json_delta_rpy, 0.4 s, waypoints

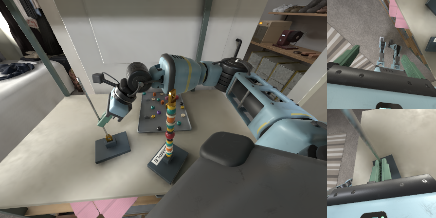R 537 -93 159, 32 63 -71, 89 -46 0, 4. L 318 181 287, 0 0 -100, 0 -100 0, 110. Base. Head -43 40. Camera 184 -58 459, 56 -52 -65, -68 -73 0

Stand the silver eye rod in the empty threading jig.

{"right": {"position": {"x": 0.1, "y": 0.3, "z": -10.2}, "grip": 0.00}, "base": {"forward": 0.0, "left": 0.3, "turn_left": 0.0}, "head": {"pan": 0.1, "tilt": 0.0}}
